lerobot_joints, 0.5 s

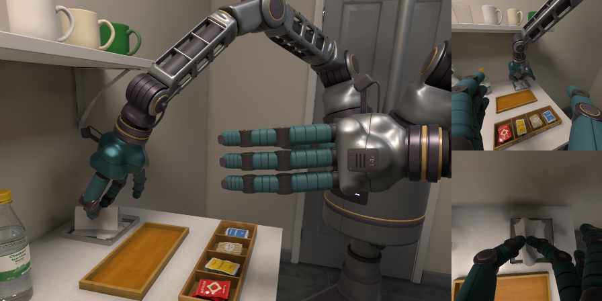R joints -15 71 -19 61 139 -44 -8, 954 -201 988, 29 -38 -88, -72 -69 7, 0, tips 0 -17 233, 37 139 225, 0 10 236, -37 139 225. L joints 36 43 6 108 70 67 -67, 699 176 1200, 42 -90 -13, -91 -42 -1, 202, tips 0 120 232, 37 -117 234, 0 -117 234, -37 -117 234. Torso joints 256. Camera 1067 607 1320, -52 -83 -21, -85 53 4
{"right_j1.pos": -15.1, "right_j2.pos": 71.5, "right_j3.pos": -18.7, "right_j4.pos": 61.5, "right_j5.pos": 139.4, "right_j6.pos": -43.8, "right_j7.pos": -8.4, "right_grip.pos": 0, "right_thumb_x.pos": 0.0, "right_thumb_y.pos": -17.4, "right_thumb_z.pos": 232.7, "right_index_x.pos": 36.8, "right_index_y.pos": 138.9, "right_index_z.pos": 224.8, "right_middle_x.pos": 0.0, "right_middle_y.pos": 10.4, "right_middle_z.pos": 235.7, "right_ring_x.pos": -36.8, "right_ring_y.pos": 138.7, "right_ring_z.pos": 225.0, "left_j1.pos": 36.4, "left_j2.pos": 42.8, "left_j3.pos": 5.8, "left_j4.pos": 107.7, "left_j5.pos": 70.5, "left_j6.pos": 66.9, "left_j7.pos": -67.2, "left_grip.pos": 100, "left_thumb_x.pos": 0.0, "left_thumb_y.pos": 119.6, "left_thumb_z.pos": 231.8, "left_index_x.pos": 36.8, "left_index_y.pos": -116.9, "left_index_z.pos": 234.5, "left_middle_x.pos": 0.0, "left_middle_y.pos": -116.9, "left_middle_z.pos": 234.5, "left_ring_x.pos": -36.8, "left_ring_y.pos": -116.9, "left_ring_z.pos": 234.5, "t1.pos": 255.8}

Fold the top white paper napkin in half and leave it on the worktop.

{"right_j1.pos": -13.4, "right_j2.pos": 80.5, "right_j3.pos": -14.4, "right_j4.pos": 42.8, "right_j5.pos": 139.5, "right_j6.pos": -55.2, "right_j7.pos": -14.6, "right_grip.pos": 0, "right_thumb_x.pos": 0.0, "right_thumb_y.pos": -11.5, "right_thumb_z.pos": 230.0, "right_index_x.pos": 36.9, "right_index_y.pos": 138.8, "right_index_z.pos": 224.9, "right_middle_x.pos": 0.0, "right_middle_y.pos": 1.4, "right_middle_z.pos": 232.1, "right_ring_x.pos": -36.9, "right_ring_y.pos": 138.6, "right_ring_z.pos": 225.1, "left_j1.pos": 36.4, "left_j2.pos": 42.7, "left_j3.pos": 5.8, "left_j4.pos": 107.8, "left_j5.pos": 70.5, "left_j6.pos": 66.9, "left_j7.pos": -67.2, "left_grip.pos": 100, "left_thumb_x.pos": 0.0, "left_thumb_y.pos": 119.6, "left_thumb_z.pos": 231.8, "left_index_x.pos": 36.8, "left_index_y.pos": -116.9, "left_index_z.pos": 234.5, "left_middle_x.pos": 0.0, "left_middle_y.pos": -116.9, "left_middle_z.pos": 234.5, "left_ring_x.pos": -36.8, "left_ring_y.pos": -116.9, "left_ring_z.pos": 234.5, "t1.pos": 255.6}
